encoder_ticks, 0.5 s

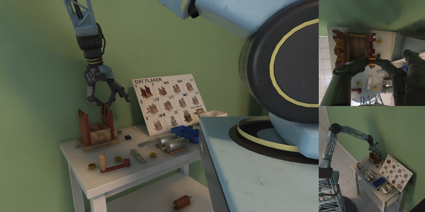R joints 10 45 -50 99 34 40 68, 535 -567 981, -2 -29 -96, -76 -61 21, 11, tips 0 -18 175, 30 95 176, 0 17 177, -30 94 177. Torso joints 504. Base. Camera 216 295 1155, 9 -97 -22, -100 -9 -4
2167,2565,1474,3173,2429,2504,2825,11,0,-18,175,30,95,176,0,17,177,-30,94,177,504,0,0,2048

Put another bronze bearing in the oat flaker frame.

2149,2590,1454,3160,2406,2514,2843,0,0,3,166,30,95,176,0,-15,161,-30,95,176,504,0,0,2048
